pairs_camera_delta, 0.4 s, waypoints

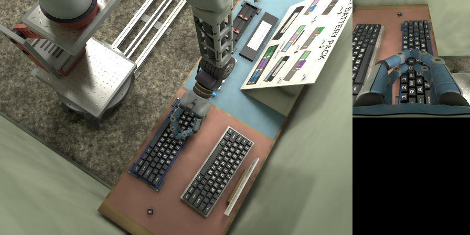R 12 46 880, -42 79 44, -85 -52 12, 0, tips 18 -8 146, 18 6 146, -18 12 147, -18 -15 147. Camera 926, 2 -26 -97

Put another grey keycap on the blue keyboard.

position x=-3 y=+4 z=+6 rotation rx=+0.0 ry=+0.5 rz=+1.9 thumb thumb_x=+0 thumb_y=+1 thumb_z=+0 index index_x=+0 index_y=-2 index_z=-1 middle middle_x=+0 middle_y=-3 middle_z=-1 ring ring_x=+0 ring_y=+3 ring_z=-1
